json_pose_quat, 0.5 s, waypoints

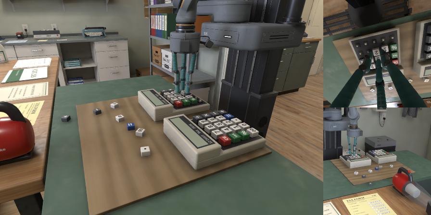R 309 71 76, 0 1 -100, -50 87 0, 27. Camera 663 676 328, -37 -83 -43, -91 41 0
{"arm": {"position": [0.309, 0.071, 0.076], "rotation": [0.002, -0.256, 0.967, 0.002], "gripper": 0.027}}

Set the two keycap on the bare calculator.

{"arm": {"position": [0.309, 0.071, 0.068], "rotation": [0.004, -0.262, 0.965, 0.003], "gripper": 0.042}}
